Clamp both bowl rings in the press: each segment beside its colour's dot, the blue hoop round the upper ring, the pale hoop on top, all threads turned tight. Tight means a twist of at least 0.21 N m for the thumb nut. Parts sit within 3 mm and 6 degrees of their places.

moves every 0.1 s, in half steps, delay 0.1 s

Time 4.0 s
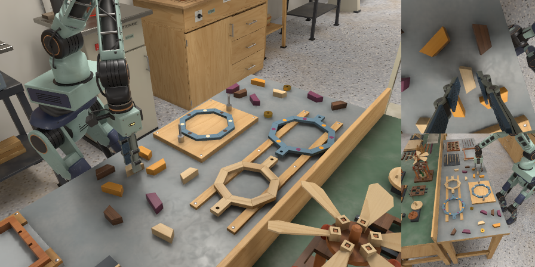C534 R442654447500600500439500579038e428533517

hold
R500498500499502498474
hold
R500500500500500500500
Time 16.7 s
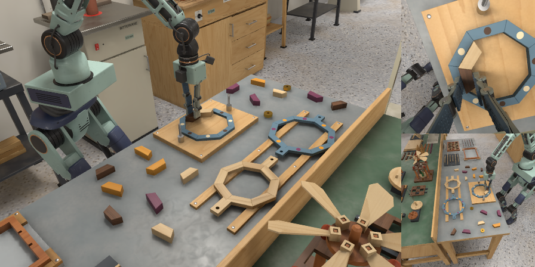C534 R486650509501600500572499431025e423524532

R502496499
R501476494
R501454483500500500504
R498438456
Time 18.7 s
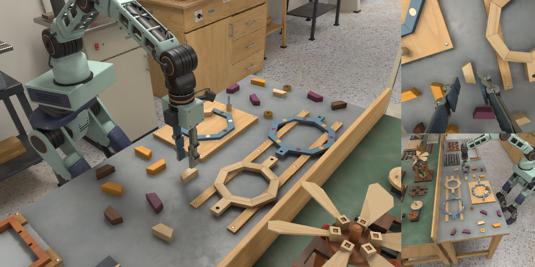C534 R483644437500600501570501428038e426548497

hold
R498520501
R497544499
R499550498500502500500
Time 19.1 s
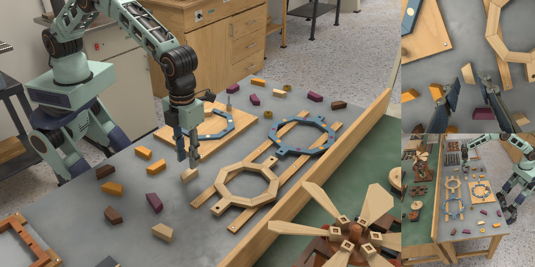C534 R483646437500600500570500428038e427548498

R499542498
R500524500
hold
hold
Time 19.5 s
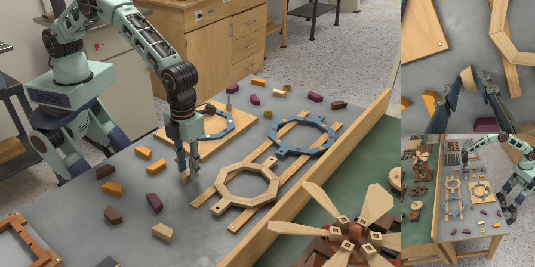C534 R482654436500600500569500428038e428551496

R500500500498500501474
hold
R500500500500500500500
hold
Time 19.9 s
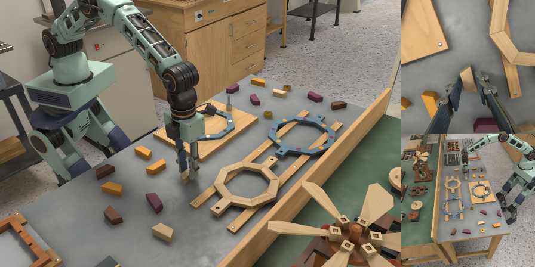C534 R483654436500600500569500428025e428551496

hold
hold
hold
hold
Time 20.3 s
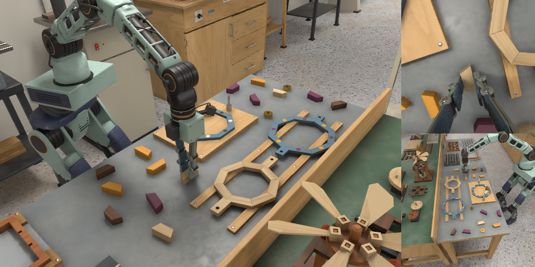C534 R483654436500600500569500428023e428551496

R499476517500504500500
R501452538500514500500
R501432567500540500500
R501430590500568500500
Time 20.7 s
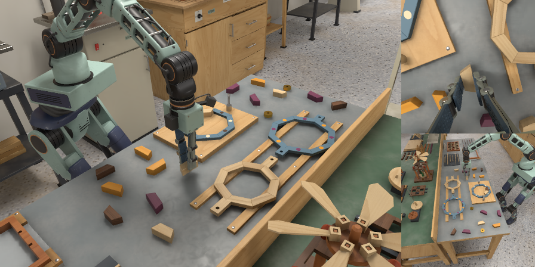C534 R482648442500600499563499422023e427546499

R503430599500588500500
R503434599501598502500
R503442592501602502500
R502446587501602502500
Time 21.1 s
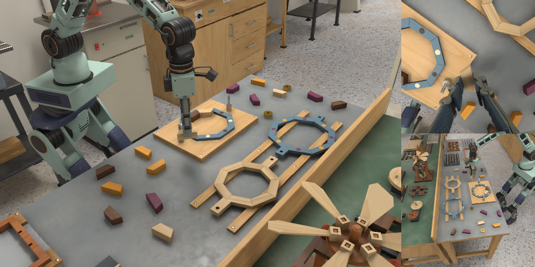C534 R483633462500600499502499400023e425531517

R501452590500602500500
R501460590500602500500
R502480594500602500500
R501508597500602500500
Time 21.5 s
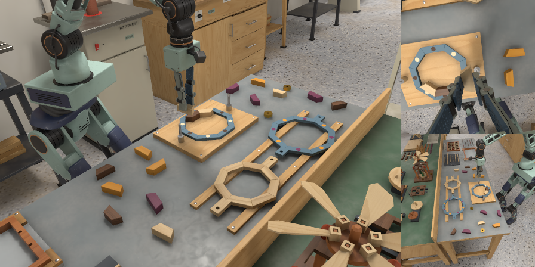C534 R483624482500600499432500426023e421522532

R502554580500598500500
R500588555502588499500
R500588526502562499500
R499564510499538498500
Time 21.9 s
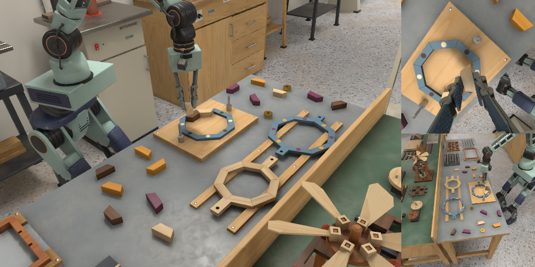C534 R483637497500600500401500485023e423522543

R499534503499518498500
hold
hold
hold
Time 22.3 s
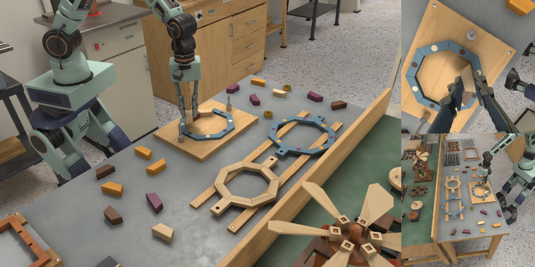C534 R483643498500600500400500497023e427524543

R501508497503500501500
R501516497504500499500
R501524497
R500526500
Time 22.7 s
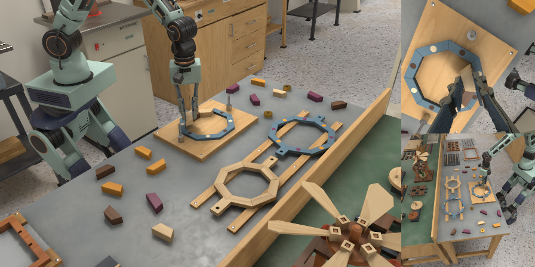C534 R484645497500600502400500497023e428525542

R497522502
R493514504
R493508504
R497506502
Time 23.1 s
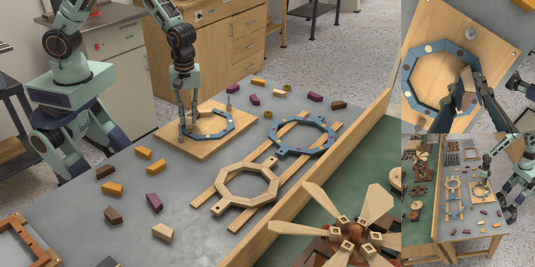C534 R483650498501600502400501497023e429526541

hold
hold
hold
R500500500500500500511
hold
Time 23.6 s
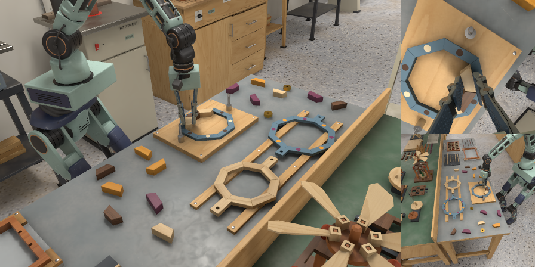C534 R483650498501600502400501497023e429526541

hold
R500500500
R499486498e498496508
R498458497
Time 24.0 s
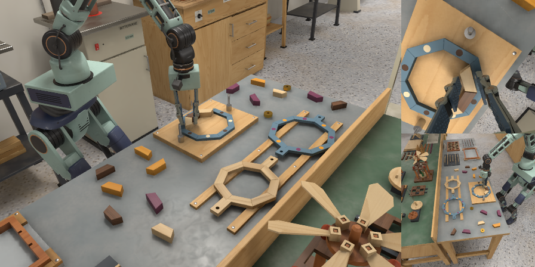C534 R483650498501600502400501497034e429526541

R492430481500494500504
R479414457500488500500
R466422429501486502500
R454446408501482502500
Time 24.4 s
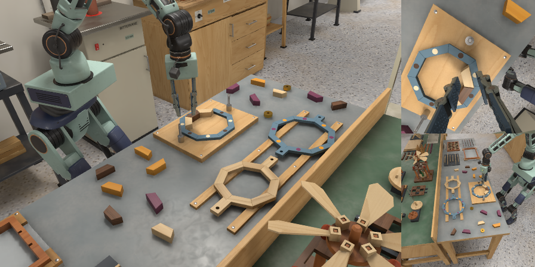C534 R480637493501600502400501493038e423522542

R448478395501478502500
R445500390500476500500
R445512387498474501500
R445518390498472501500
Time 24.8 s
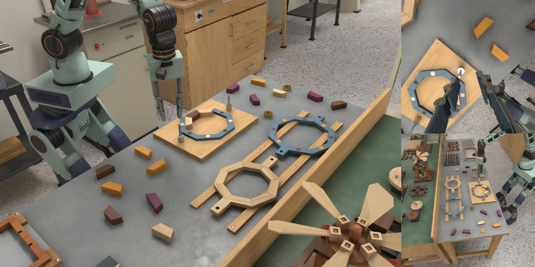C534 R470630472501600502403501477038e420522531

R445522390498472501500
R445522390498472501500
R444520389497472499500
R444520389499474498500
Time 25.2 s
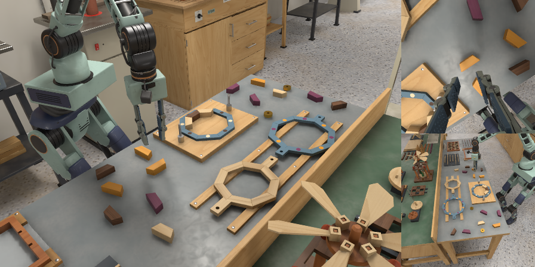C534 R458634448499600502409500458038e420528516

R445520390499474498500
R445522387497476499500
R445522390497478499500
R447522394497482499500e483564427
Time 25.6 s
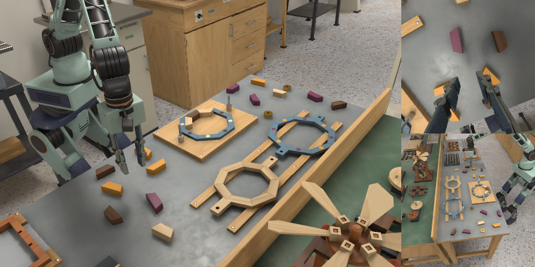C534 R446639423500600501419501441038e417537499

R454522408498486501500
R467522431498490501500
R480514458
R492506484
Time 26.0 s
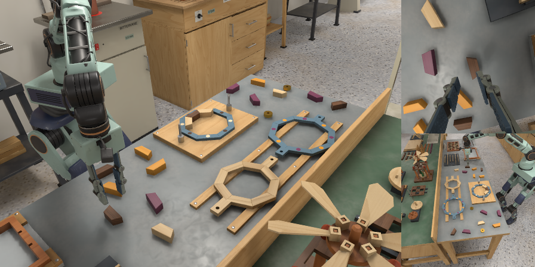C534 R436643404499600501426500432038e413551485

R499500498499500498500
hold
hold
R502522496
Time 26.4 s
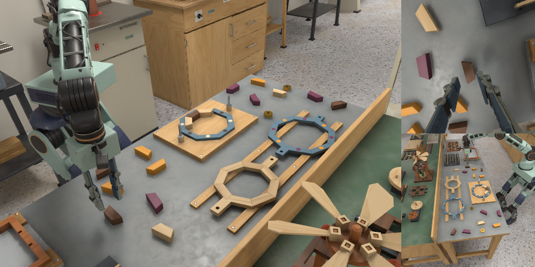C534 R435644402500600500427500432038e412552483

R503544493498502501500
R500554493
R499544498
R498524501
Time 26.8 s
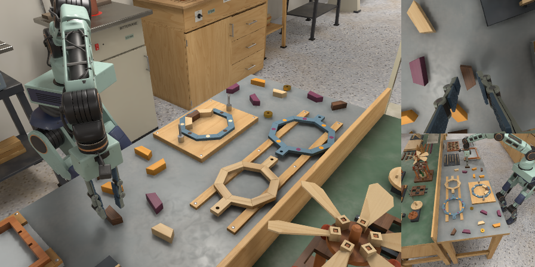C534 R435651401500600500426500432038e413556482

R500508500
hold
R500500500500500500474
hold
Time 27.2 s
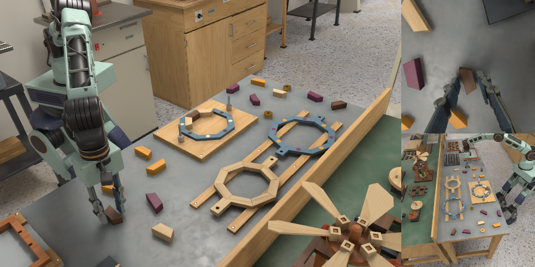C534 R435655400500600500426500432038e413557481

hold
hold
hold
hold
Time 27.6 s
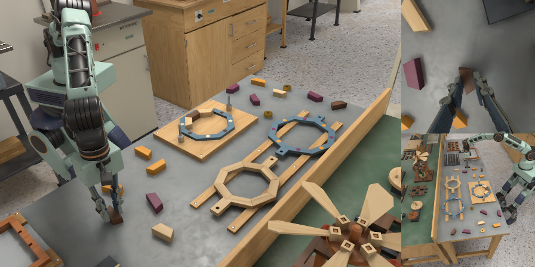C534 R435655401500600500426500432023e413557481

hold
hold
R508478512
R520454527
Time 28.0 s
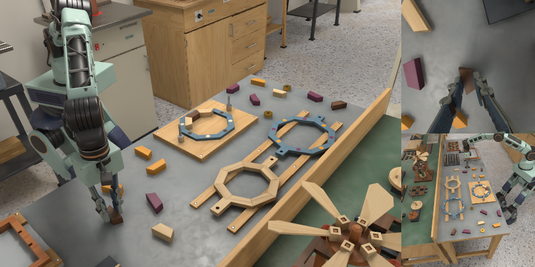C534 R435654401500600500426500432023e413557481

R539444556
R555450581
R564458594501498502500
R567464599
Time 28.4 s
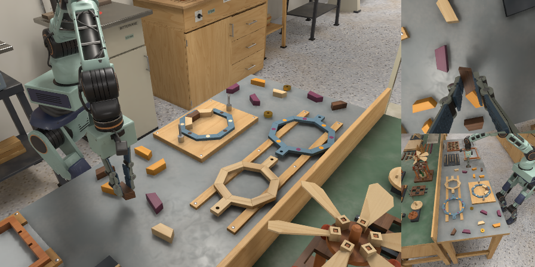C534 R444643414500600499426499432023e416546491

R568470601502498499500
R570474603
R569476601500498500500
R568476601
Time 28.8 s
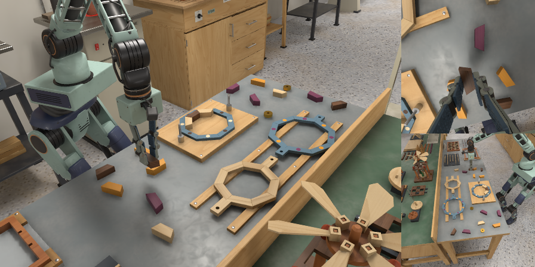C534 R459637436500600499427499431023e420534506

R570474603503498501500
R570474603503496501500e515480559
R570474600e515482559
R570476600
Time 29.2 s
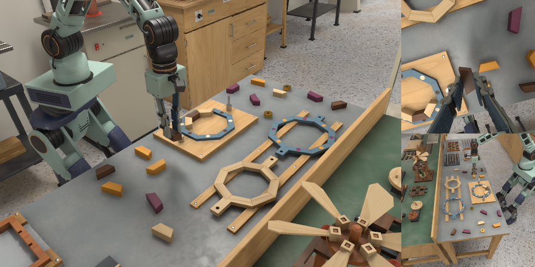C534 R474632459500600499429499430023e423528520

R569476601502498499500
R568476601
R571476602500498500500
R571484602500496500500
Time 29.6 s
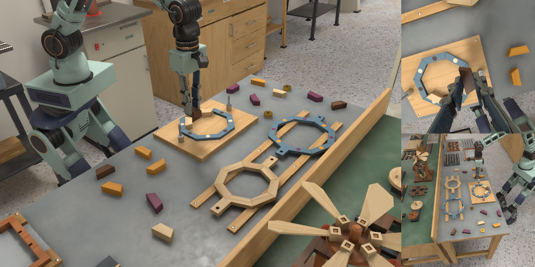C534 R489626481500600500430500429023e425525531

R571500602
R566520598
R556552583502498499500
R541578562
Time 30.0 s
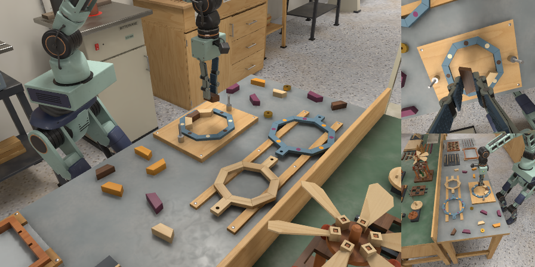C534 R504628502500600500431499428023e430527540

R524576532
R509558513
R502534503
hold
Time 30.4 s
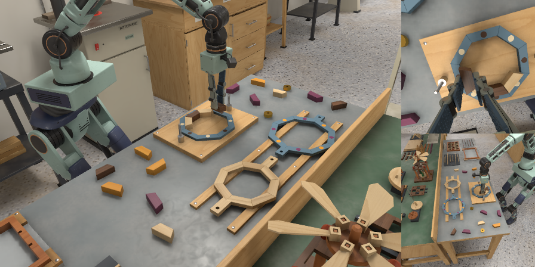C534 R508643509500600500431500427023e437533542

hold
hold
hold
R499508498
R499516498
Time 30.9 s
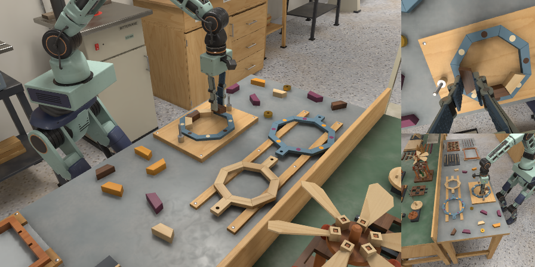C534 R508643509500600500431500427023e437533542

R499524498
R500526500
R501522504
R501514509
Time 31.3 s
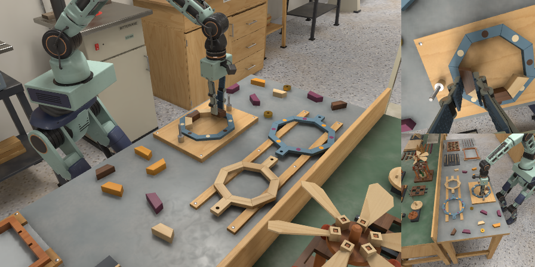C534 R508648508500600500431500427023e439535541

R500508507
R499506503
R501504502501500502500
hold
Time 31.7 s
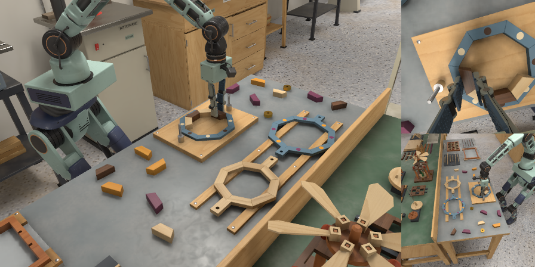C534 R508650510500600500431500427023e440536542

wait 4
R501500502
hold
hold
R501500502500500500511
hold
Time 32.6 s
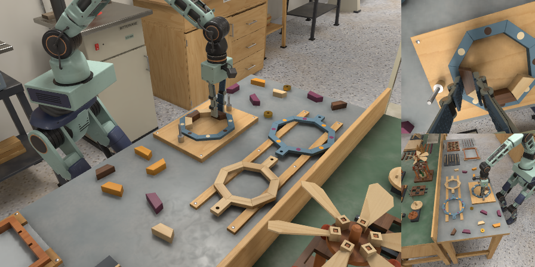C534 R508650510499600500431500427023e440536542

hold
hold
R499486503
R498462508
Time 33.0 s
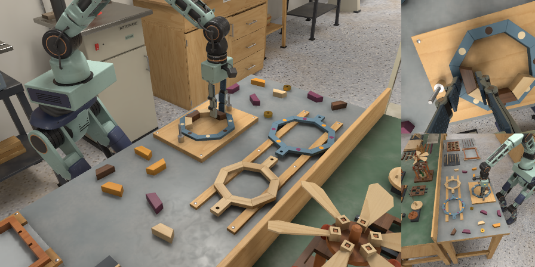C534 R508650510499600500431500427034e440536542

R493440529500496500504
R483432559500490500500
R478438586500486500500
R474454603500482500500
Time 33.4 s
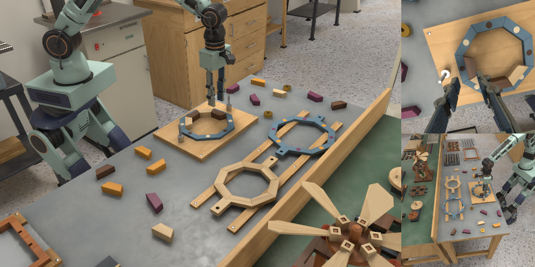C534 R507639517500600500434500425038e434530546

R472470611500480500500
R472480614500478500500
R471486617501478502500
R470490615501476502500
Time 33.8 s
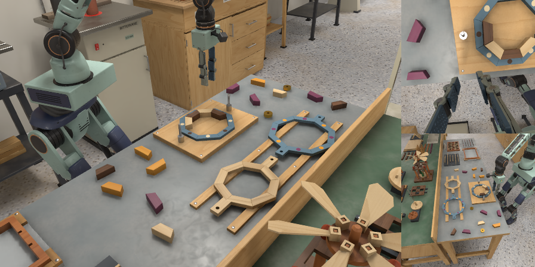C534 R501631540501600500445500416038e424521555

R470492615501476502500
R470490615500478500500
R472492614500482500500e477492539
R472494611501484502500
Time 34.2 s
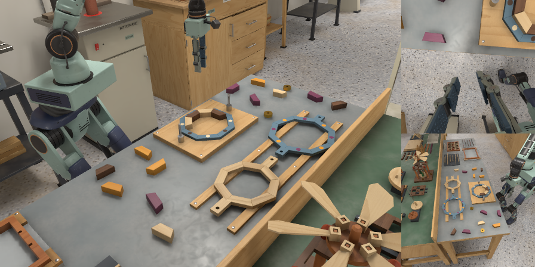C534 R494629565500600500461500408038e417518562

R475498597501486502500
R482502571
R488502544502496499500
R495502518
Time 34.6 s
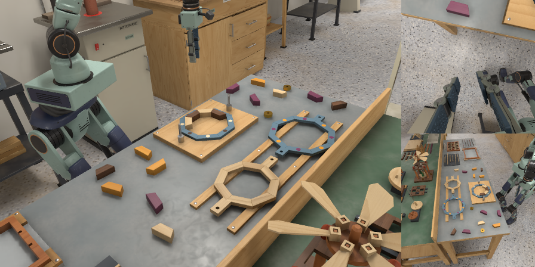C534 R489629586500600499470499405038e414517569

hold
R502500499501500502500
hold
hold
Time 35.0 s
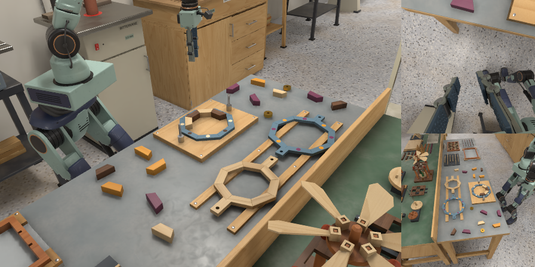C534 R488629588500600500471500404038e414517569

B502501499
B506505495
B513511489
B521516483
